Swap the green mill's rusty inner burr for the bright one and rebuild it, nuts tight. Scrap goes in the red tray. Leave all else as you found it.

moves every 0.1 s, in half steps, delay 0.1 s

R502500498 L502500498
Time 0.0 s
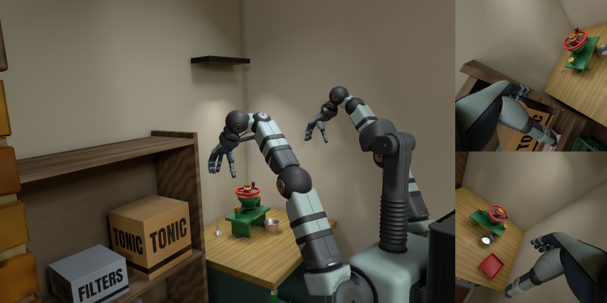C511 R588558582500600500441500580080t513490603i518589604m503590605r489590602e633566520 L495573516501600500560500420081t513510603i518411604m503411605r489410602e543567457

R502496498 L502496498
R501490496e497492503 L501490496e498492502
R499482496e500480500 L499480496e498482502
R501470496e500470500 L501470496e497472503
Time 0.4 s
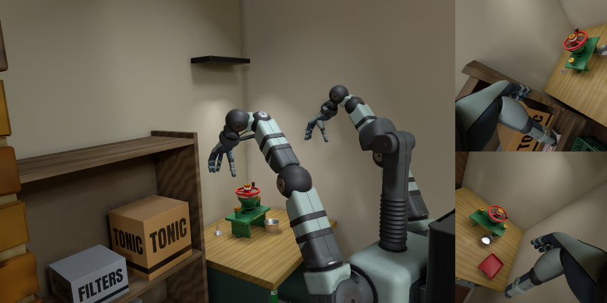C511 R588557582500600500441500580080t513490603i518589604m503590605r489590602e633565520 L495571516501600500560500420081t513510603i518411604m503411605r489410602e543566457

R501462496e498464502 L501464496e497464503
R502456498e495462505 L502456498e498460502
R500450498e487470515 L500448498e498460502
R500448498e483474518 L500448498e499462504
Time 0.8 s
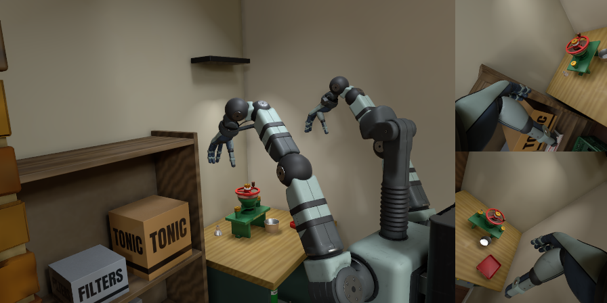C511 R589548581500600500441500580080t513490603i518589604m503590605r489590602e633557520 L495562516501600500560500420081t513510603i518411604m503411605r489410602e543558457

R500454498e492466508 L500456498e498462502
R501460496e498460502 L502460498e498462502
R503458495e498462502 L503458495e498462502
R503458497e495464505 L501456496e498462502
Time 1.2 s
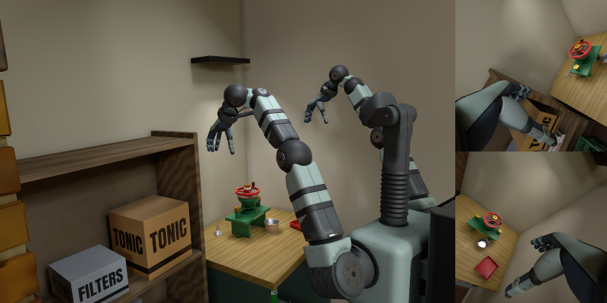C511 R588538582500600500441500580080t513490603i518589604m503590605r489590602e631549522 L495552516501600500560499420081t513510603i518411604m503411605r489410602e543549457

R500460498e497462503 L502460498e497462503
R499460496e497462503 L500460498e497462503
R501460496e498462502 L500460498e497462503
R501460496e500460500 L501462496e498462502
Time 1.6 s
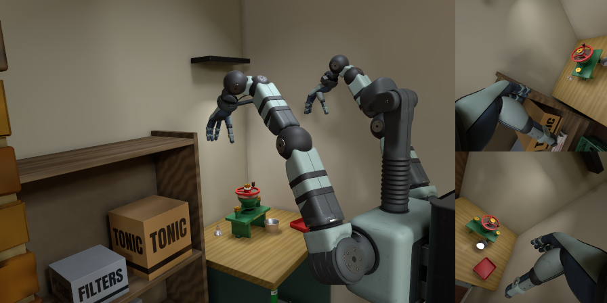C511 R588529582500600500441500580080t513490603i518589604m503590605r489590602e631541522 L495543516501600500559500420081t513510603i518411604m503411605r489410602e543540457

R501458496e497462503 L501460496e498462502
R501460496e498462502 L502460498e498462502
R502460498e497464505 L502460498e498462502
R502458498e495464507 L501458496e499462504
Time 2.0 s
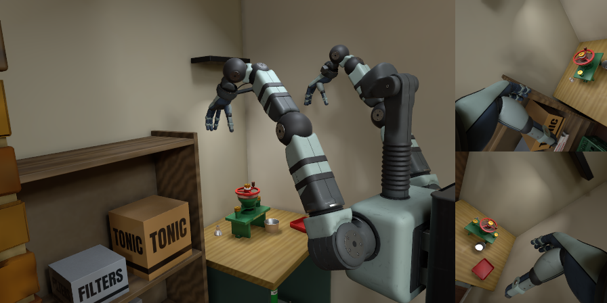C511 R589520581500600500441500580080t513490603i518589604m503590605r489590602e631532522 L495534516501600500560500420081t513510603i518411604m503411605r489410602e543531457

R499458496e497462505 L501456496e497462505
R501460496e500458500 L502460498e497460503
R501460496e502458498 L502460498e498460502
R503458495e498460502 L501458496e497462503
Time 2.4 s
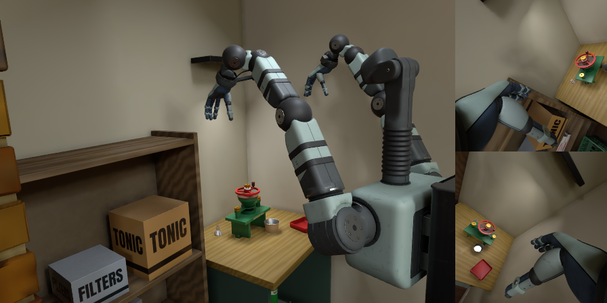C511 R588511582500600500441500580080t513490603i518589604m503590605r489590602e631523522 L495525516501600500560499420081t513510603i518411604m503411605r489410602e543522457

R501460496e497462503 L501460496e497462503
R500460498e497462503 L500460498e497462503
R500460498e497462503 L500460498e497462503
R501460496e500460502 L501460496e497462503
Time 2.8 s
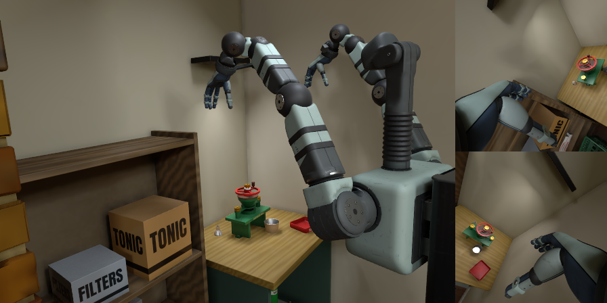C511 R588502582500600500441500580080t513490603i518589604m503590605r489590602e631513522 L495516516501600500560500420081t513510603i518411604m503411605r489410602e543513457

R501466496e507454494 L501466496e497462503
R503472495e512454489 L501472496e496464501
R503482495e507472494 L501482496e497478503
hold
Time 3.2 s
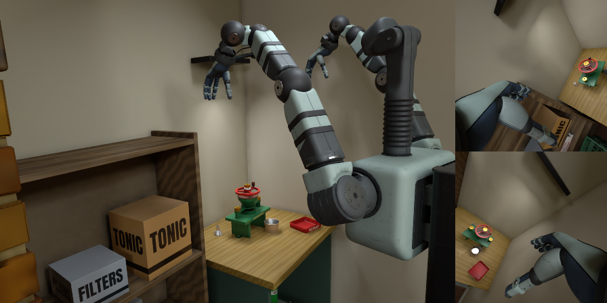C511 R589495582500600500441500580080t513490603i518589604m503590605r489590602e633503520 L495509516501600500560500420081t513510603i518411604m503411605r489410602e543504457

hold
hold
hold
hold
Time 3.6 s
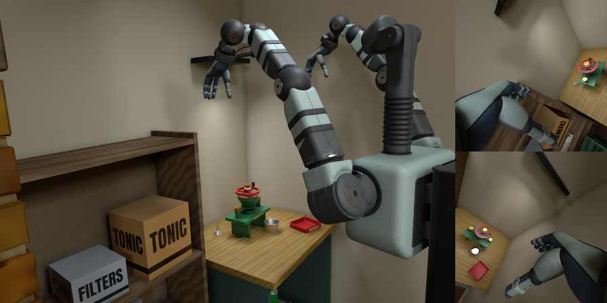C511 R588495582500600500441500580080t513490603i518589604m503590605r489590602e633502520 L495509516501600500560499420081t513510603i518411604m503411605r489410602e543503457

hold
B504496503
B511487507
B519477513
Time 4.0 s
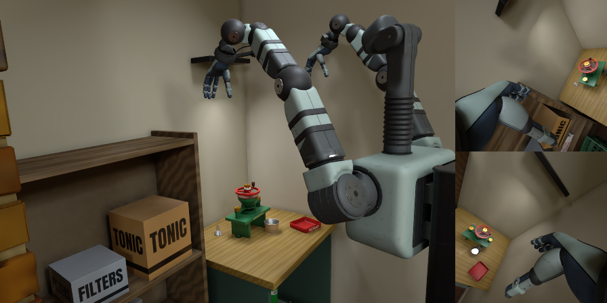C511 R588494582500600500440499580080t513490603i518589604m503590605r489590602e633502521 L495509515501600501560500420081t513510603i518411604m503411605r489410602e543503457

B527468518
B533462523
B538457526
B541453528
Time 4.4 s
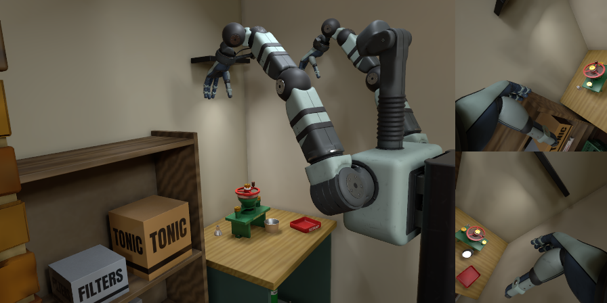C511 R584495600500600500435500576080t513490603i518589604m503590605r489590602e632502539 L495509529501600500565500424081t513510603i518411604m503411605r489410602e545504471

B541453527
B540455527
B537458525
B533462523
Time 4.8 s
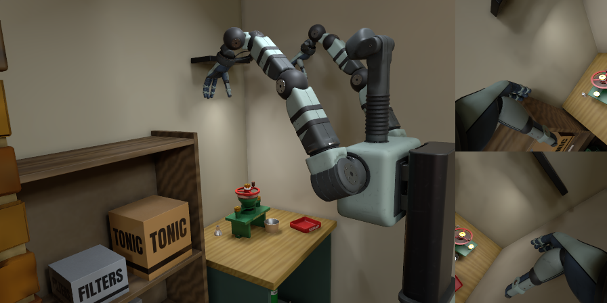C511 R575495625500600500429500571080t513490603i518589604m503590605r489590602e629502566 L493509546501600500571500430081t513510603i518411604m503411605r489410602e548503491

B527469519
B520477513
B512486508
hold
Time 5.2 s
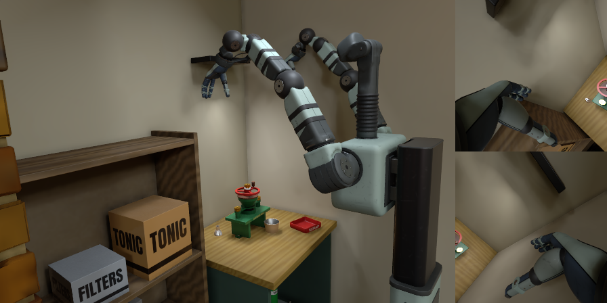C511 R569495639500600499426500567080t513490603i518589604m503590605r489590602e626502585 L491509556501600500574499433081t513510603i518411604m503411605r489410602e549503506

hold
hold
hold
hold
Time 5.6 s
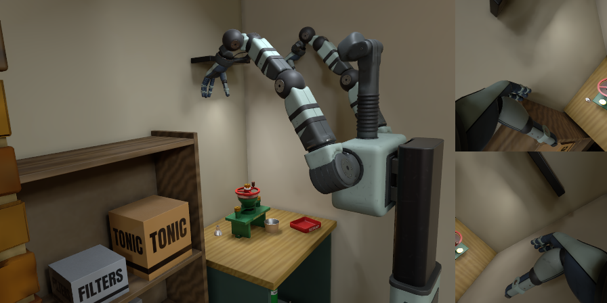C511 R569494637499600500425499567080t513490603i518589604m503590605r489590602e625502586 L491508553501600501575500433081t513510603i518411604m503411605r489410602e549503506

hold
hold
hold
hold
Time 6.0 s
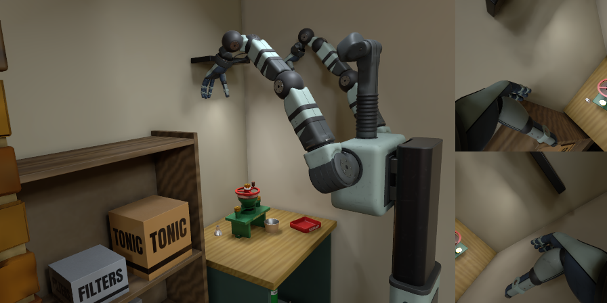C511 R569495639500600500426500567080t513490603i518589604m503590605r489590602e625502587 L490509556501600500575499433081t513510603i518411604m503411605r489410602e549503507

hold
hold
L500502500r500503501
Li501500500m501500500r500520500
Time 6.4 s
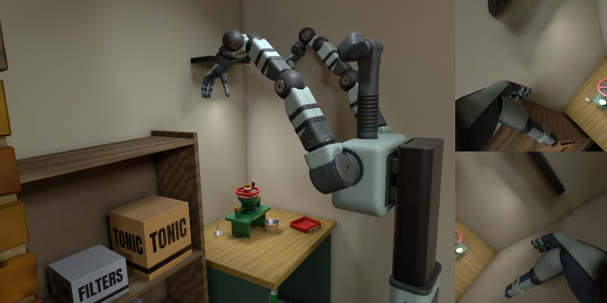C511 R569495638499600500426500567080t513490603i518589604m503590605r489590602e625502587 L491509555501600500575500433081t513510603i518411604m503411605r489410602e549503507

Li502500500r501549484
Lm502500500r502552463
Lr502535457
hold
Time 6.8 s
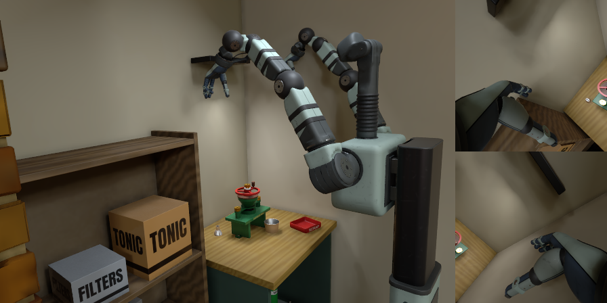C511 R569495638500600500426500567080t513490603i518589604m503590605r489590602e625502587 L491509555501600500575500433081t513510603i519411604m505411605r491463579e549503507

hold
Lr500500495
Lr500499496
Rr500497501
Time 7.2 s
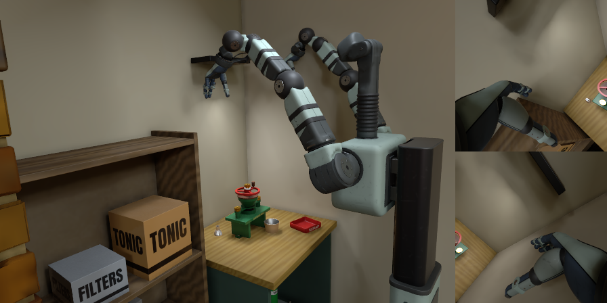C511 R569495638500600500426500567080t513490603i518589604m503590605r489590602e625502587 L491509555501600500575500433081t513511603i520411604m505411605r491467558e549503507

Ri501500500m501500500r500480499
Ri502500500r501451484
Rm502500500r502449462
Rr502466457
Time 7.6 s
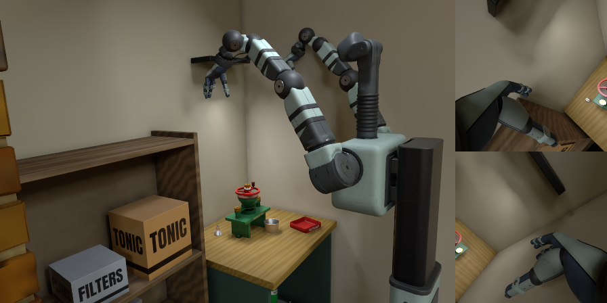C511 R569495638500600500426500567080t513490603i519589604m504590605r490555596e625502587 L491509555501600500575500433081t513511603i520411604m505411605r491466556e549503507

hold
hold
Rr500500495
R499504496t500502501i500495501m500498500r500500497 L504502499t500498501i500505501m500502500
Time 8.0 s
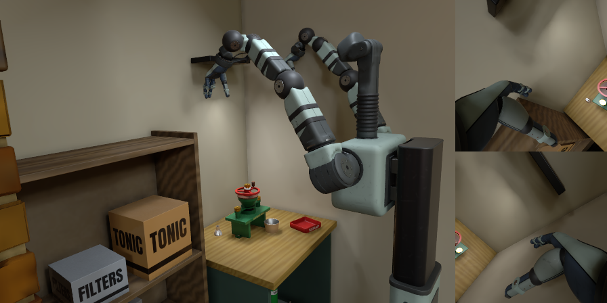C511 R569495638500600500426500567080t513489603i520589604m505590605r491533558e625502587 L491509555501600500575500433081t513511603i520411604m505411605r491466556e549503507

R491514498500498500500t500506501i500491501m500494500 L505514505500504500500t500494501i500509501m500506500
R485526499t500509501i500489501m500491500 L508526510500506500500t500491501i500511501m500509500e491502498
R480536502500496500500t500510501i500489500m500489500 L510536516500508500500t500490501i500511500m500511500e486498483
R476542501t500511500i500490500m500489500 L514544517498510500500t500489500i500510500m500511500e475492460
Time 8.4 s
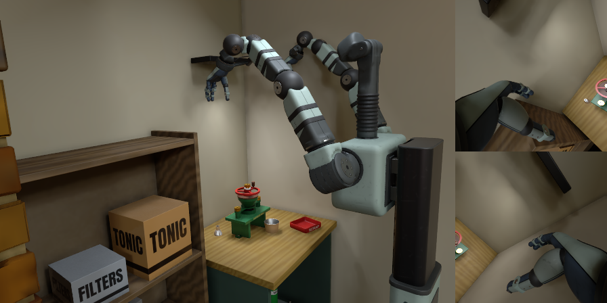C511 R566499639500600500425500566072t513496604i520579606m505583605r491533556e626501586 L492513557501600500573500431072t513504604i520421606m505417605r491466556e549503507

R474544502500496500500t500511500i500496500m500489500 L516544517498510500500t500489500i500511500m500511500e466492446
R467554501502494500500t500505500i500496500m500495500 L517552523500512502500t500489500i500504500m500511500e457498436
R460576505502492500500t500504500i500497500m500495500 L522570536500516502500t500495500i500504500m500505500e453506435
R456590505500490500500t500505500i500498500r500500499 L526582543502520502500t500496500i500503500m500505500e454512451
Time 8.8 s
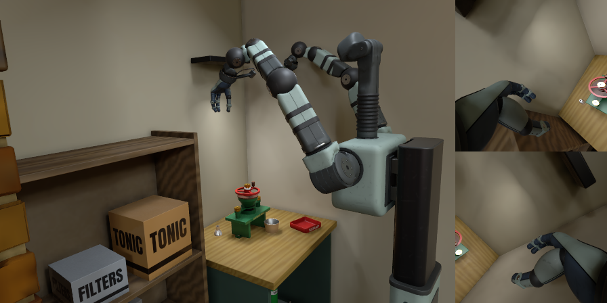C511 R559511640500600500422500563052t513507605i520571605m505572605r491533556e625500583 L495524563501600500567499425048t513491605i520431606m505431605r491466556e542502495

R459594507500490502500t501523497i500490499m500489498r500500498 L529586547502520500500t500500499i500501500m500501500e455520473
R463598508500490502500t500501500i500499500m500498500r500500499 L531588547500520500500t501486498i500507499m500508498r500500499
R467596509500490500500t500510498i500494499m500495499 L528584545500520500500t500499500i500501500m500501500r501500500
R469596507500492500500t499490501i500504500m500504501r500500501 L528586543500520500500t500494500i500504500m500503500r501500500
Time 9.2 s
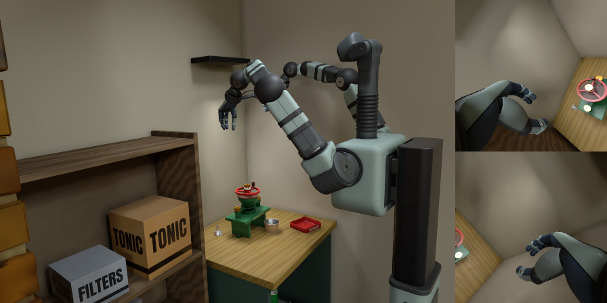C511 R550532642500600500417500556035t513518604i520566605m505565605r491534555e619500578 L501543573500600500555500416036t513484604i520436605m505436604r491466555e532506488

R473596506500492500500 L528584543500520500500t499504501i500498500m500498501r500500501
R474598504500490500500 L526584543500520500500
R477600505500490500500 L526586543500520500500
R479600507500492500500 L528586543500520500500m500499500
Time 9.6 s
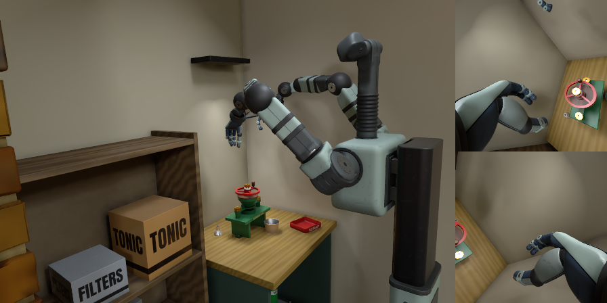C511 R543554644500600500414500550045t512511605i520568605m505568605r491533555e611504578 L506562583500600500542500409038t513486605i520435605m505435605r492466556e525512492

R480600504500492500500 L528584545500520500500
R482600504500490502500 L526584545500520500500e477544544
R484602503500490502500 L528584543502520500500e479548545
R486600503502490500500 L526582543502518500500e486546546
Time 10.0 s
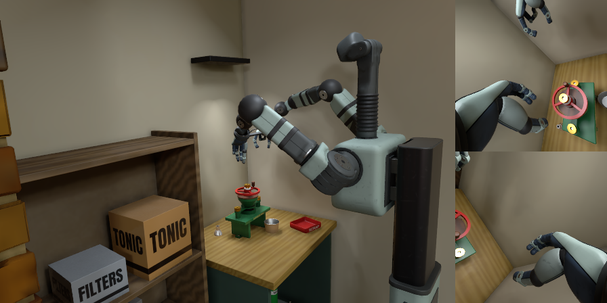C511 R539576645499600500410500544046t512510605i520569605m505568605r491534555e603510581 L512581593500600500528499404040t512487605i520435605m505434605r492466556e520520500

R488592503502492500500 L525578540500518502500e492544547
R492574502500494500500 L521562532500514502500
R496552499500496500500 L514540519500510500500
R500526498 L508520508
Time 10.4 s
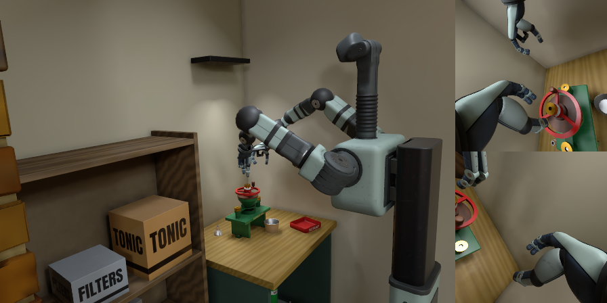C511 R536595647500600500408500539046t512510605i520569605m505568605r491534555e597518586 L517597602500600500516500401040t512487605i520435605m505434605r492466556e519528509

R501508496500498500500 L504506499
hold
L502498498
hold
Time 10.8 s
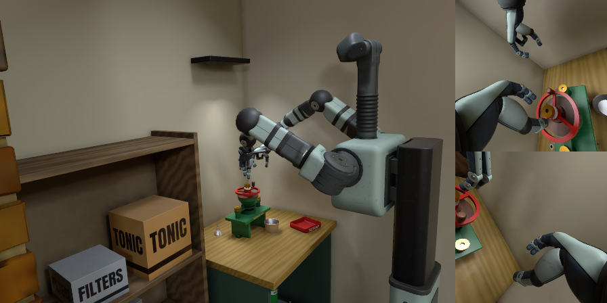C511 R536597646500600500408500538046t512510605i520569605m505568605r491534555e596520587 L517598602500600500515500401040t512487605i520435605m505434605r492466556e518530510

R502498500
hold
R503496497
L503498495
R503496497
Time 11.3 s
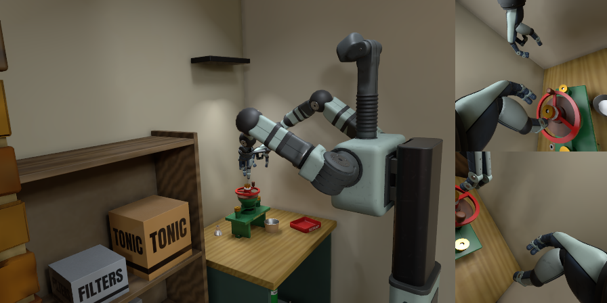C511 R536597647500600500408500538046t512510605i520569605m505568605r491534555e596520587 L517599603500600500515500401040t512487605i520435605m505434605r492466556e518530511

hold
hold
L500508500
L498520502
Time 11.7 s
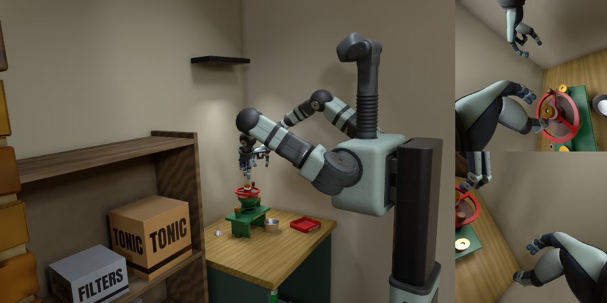C511 R536597646500600500408500538046t512510605i520569605m505568605r491534555e596520587 L517598602500600500515500401040t512487605i520435605m505434605r492466556e518530510

L499534504
L499540504500498500500
L500536502
L502526500
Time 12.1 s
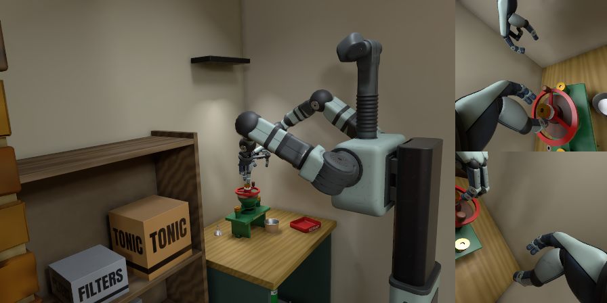C511 R536597647500600500408500538046t512510605i520569605m505568605r491534555e596520587 L517605604500600499515499401040t512487605i520435605m505434605r492466556e518533513

L503516497
hold
hold
hold
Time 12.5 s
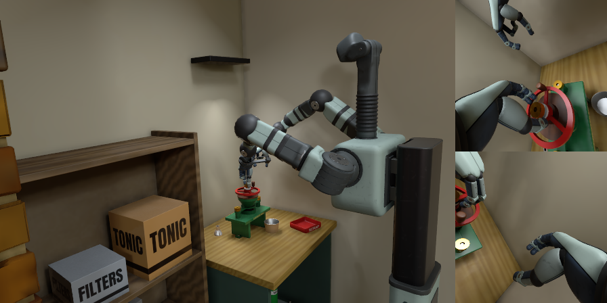C511 R536597647500600500408500538046t512510605i520569605m505568605r491534555e596520587 L517609604500600499516499401040t512487605i520435605m505434605r492466556e517535514

L500498498t500496500i500503500m500504500
Lt500494500i500505500m500505500
Lm500505500
Lt500495500i500504500m500505500
Lt500495500i500504500m500505500
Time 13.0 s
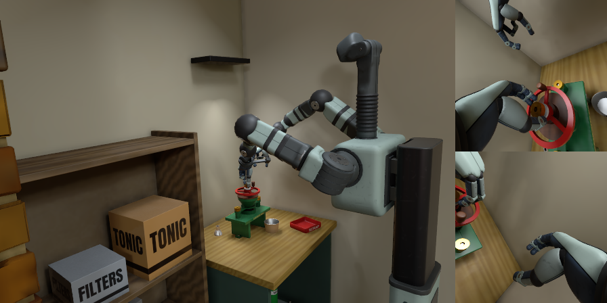C511 R536597647500600500408500538046t512510605i520569605m505568605r491534555e596520587 L517609604500600500516500401031t513482605i520439605m505439605r492466556e517535514

Lt500495500i500504500m500505500
Lt500500499i500504500m500505500
L502498498i500504500m500501500
Li500504500
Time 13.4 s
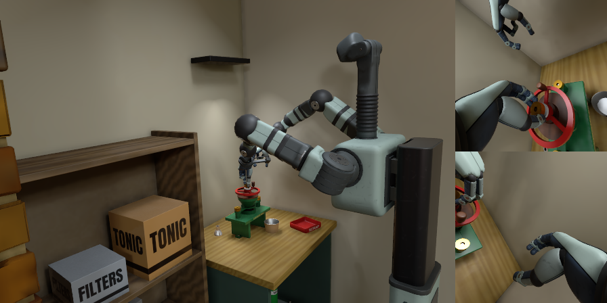C511 R536597646500600500408500538046t512510605i520569605m505568605r491534555e596520587 L517609604500600500516500401024t513480605i520443605m505443606r492466556e517535513

Lt500493499i500501500m500504499r500500499
Lt502481495i499506498m500509496r500500498
Lt503475492i499510497m499513495r500500497
L502498498502492500500
L502498498502476502500i499511496r500500498
L502498498500458502500r500500498
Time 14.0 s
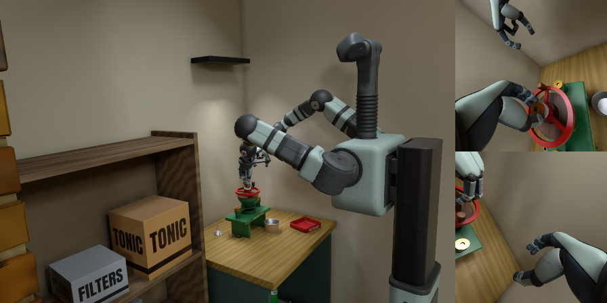C511 R536597646500600500408500538046t512510605i520569605m505568605r491534555e596520587 L517609604500600500518500402020t513477604i520445605m505445605r492466553e517535513

L500498500500440500500t503475491i498512496m500514494r500500498
L500496498500430500500t504472488i497513495m500515493r500500498e537502547
L500496498500426502500t504473490i497512496m500514494r500500498
L500496498502430502500t503476492i498511497m500513495r500500498
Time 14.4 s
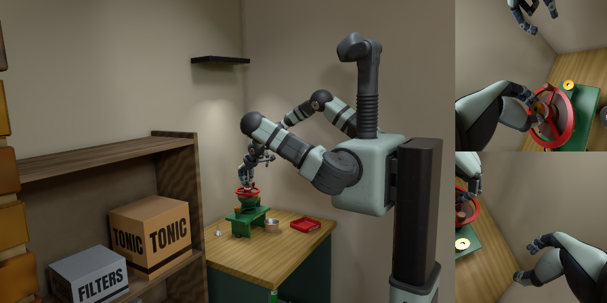C511 R536597647500600500408500538046t512510605i520569605m505568605r491534555e596520587 L517609604500600500556500417020t512477604i520446605m505445605r492466551e523534520

L500496498502434502500t503478492i498510497m500512495r500500498
L500496498502452502500t503477492r500499498
L502496498500478500500t504474490i498511496m499513494
Lt504471488i498513495m499515493
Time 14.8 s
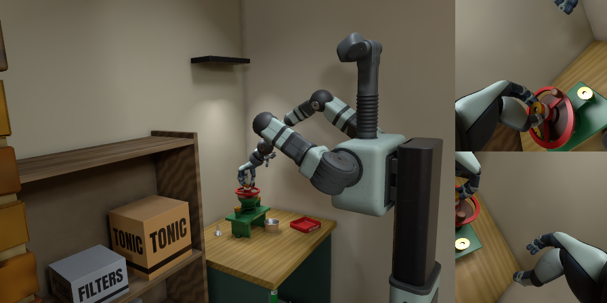C511 R536597647500600500408500538046t512510605i520569605m505568605r491534555e596520587 L517609604500600500587500451020t512478604i520446605m505445605r492466549e533536531

Lt504472489m499514493r500499499
Lt503477492i499510497m500512495
L498498500t502488497i499505499m500506498
L494500510t500499500i500500501m501500500r500501501
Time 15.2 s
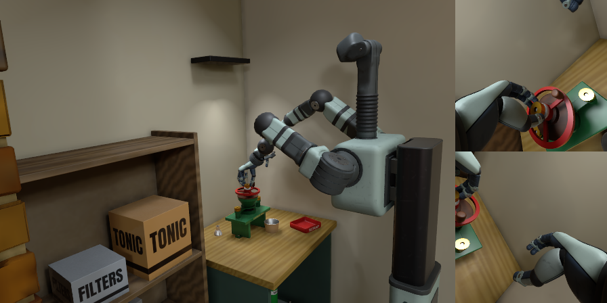C511 R536597647500600500408500538046t512510605i520569605m505568605r491534555e596520587 L517610604500600500588500453020t512478604i520446605m505445605r492464547e534536531

L490502519t500500499i500499500m500499500
L485502526499500494500t501498499i500498500m500498500
L479504525496506491500t502496499i500497499m500498500
L472504521494516491500i500497500m500498500
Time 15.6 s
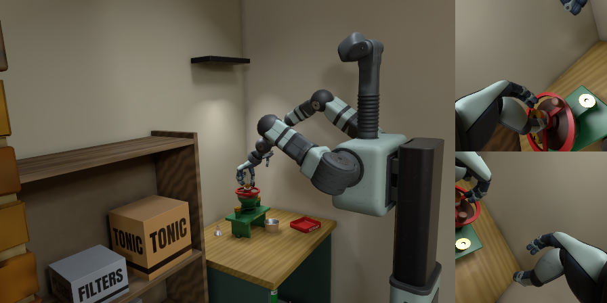C511 R537597646500600500408500538046t512510605i520569605m505568605r491534555e596520587 L516610608503600499588497453030t512487605i519445605m505444605r492466548e536538534

L470504511494524491500t499496499i500494500m500494500
L471502500494526491500t497500499i500491500m500491500r500500503
L477502489494526493500t496506500i500489500m500489500r500501505
L481500480497526497500t495510500i500490500m500490500
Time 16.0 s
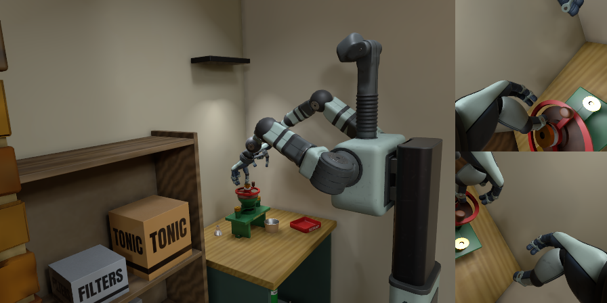C511 R536597647500600500408500538046t512510605i520569605m505568605r491534555e596520587 L510611611509599493578489439033t516483604i519438605m505437605r492466550e535541534

L492500475498526498500t494512500r500500504
L505502474500528500500t493514500
L518502480500528500500t495516500r500500502
L528502488500528500500t498515500
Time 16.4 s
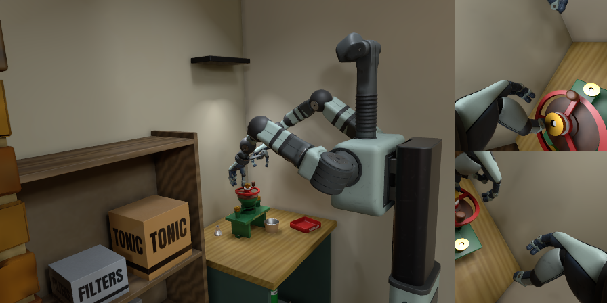C511 R536597647500600500408500538046t512510605i520569605m505568605r491534555e596520587 L508611608508599491566488425046t510489604i519430605m505429605r492466554e529538528

L533500499500522500500t501509500
L530500508t502501500
L524500515t503494500
L513500520t503492500
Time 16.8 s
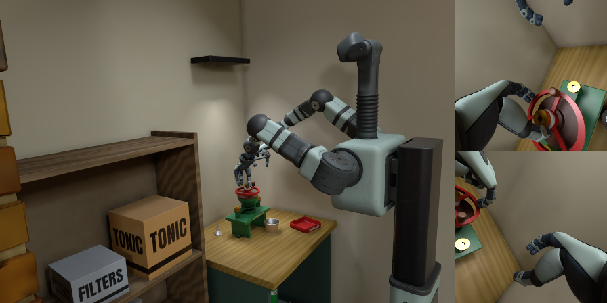C511 R536597646500600500408500538046t512510605i520569605m505568605r491534555e596520587 L515611608506599490556488418058t510500604i519430605m505429605r492466555e528537527

L503498522t504491501
L491498523t503489500
L479498517500500500500t501488500
L473500506t498488500
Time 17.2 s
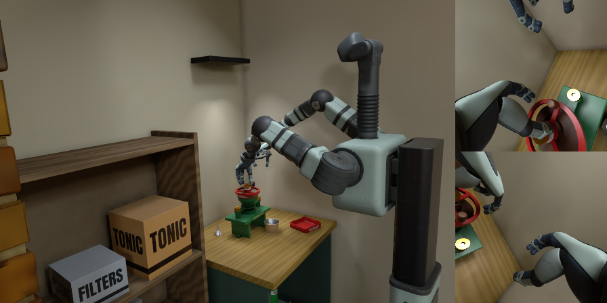C511 R536597646500600500408500538046t512510605i520569605m505568605r491534555e596520587 L515611613507599490556488418054t516496604i519430605m505429605r492466555e531539531

L470498492t496491500
L473498477t494494500
L481498469t495499500e473502481
L493498467t496503500
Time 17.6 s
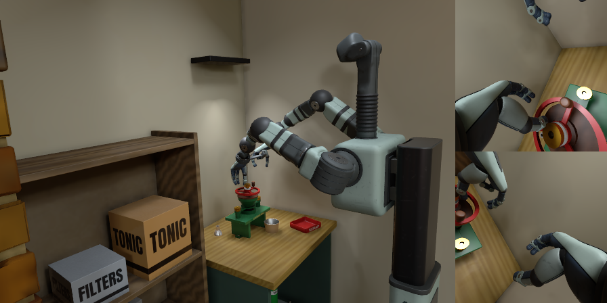C511 R536597647500600500408500538046t512510605i520569605m505568605r491534555e596520587 L509611612506599490556488418042t514484604i519430605m505429605r492466555e530540531

L508500472t497505500
L520500481t499506500
L527498492t501507500
L531498503t503508501
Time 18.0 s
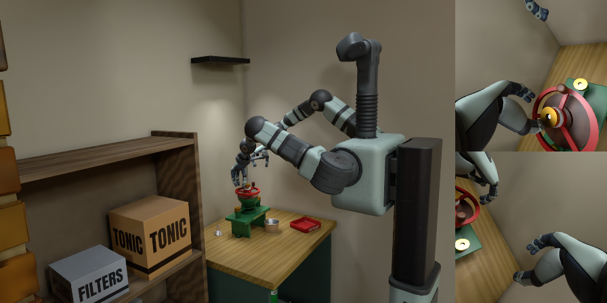C511 R536597646500600500408500538046t512510605i520569605m505568605r491534555e596519587 L510611607506599490556488418044t508486604i519430605m505429605r492466555e526538526

L532498514t506508501
L527496521t510506501
L516498527t513500501
L502498528t513494501
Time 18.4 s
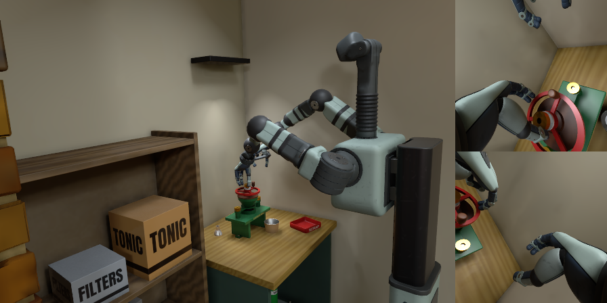C511 R536597646500600500408500538046t512510605i520569605m505568605r491534555e596519587 L515611609507599490555488418059t507501604i519430605m505429605r492466555e528538528

L485498524t508491501
L474498514t503489500
L473498498t499491500
L476498483t496494500
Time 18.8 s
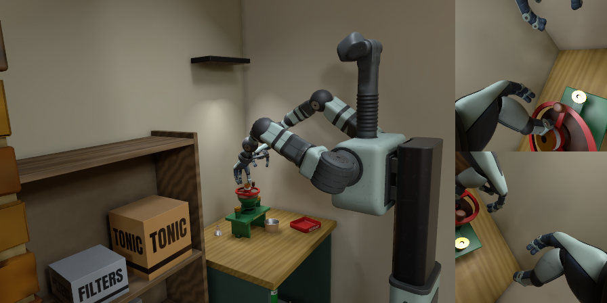C511 R536597647500600500408500539046t512510605i520569605m505568605r491534555e596520588 L512611614507599490556488418051t520493604i519430605m505429605r492466555e531541532

L481498471t494497500
L490498465t492501500
L505500466t491506500
L520502469t492510500
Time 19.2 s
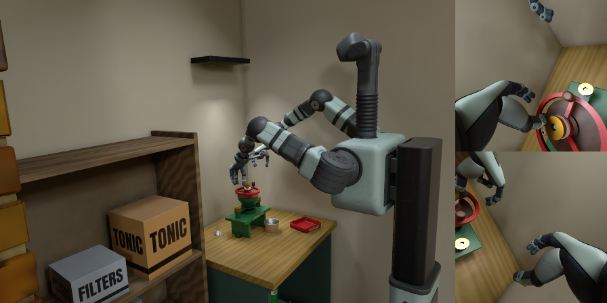C511 R536597647500600500408500538046t512510605i520569605m505568605r491534555e596519587 L509610610506599490556488418039t516481604i519430605m505429605r492466555e528539528

L532500479t495513501
L541498489t499514501
L538498504t502511500
L524498517t504507500
